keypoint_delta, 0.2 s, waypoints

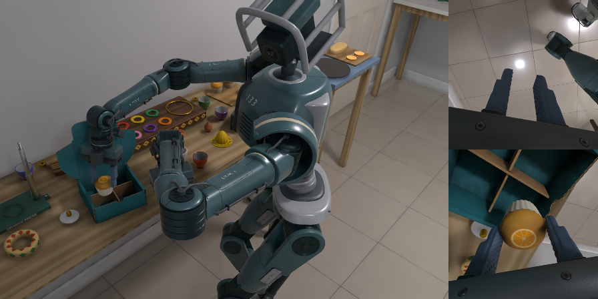R -342 858 982, -4 98 -20, 98 0 -21, 55. L -116 828 862, 0 100 -2, 92 1 39, 28. Base. Camera 980, 2 59 80, 100 -4 0

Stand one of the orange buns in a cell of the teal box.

R498504500505499498497499500 L500500500 B500500500
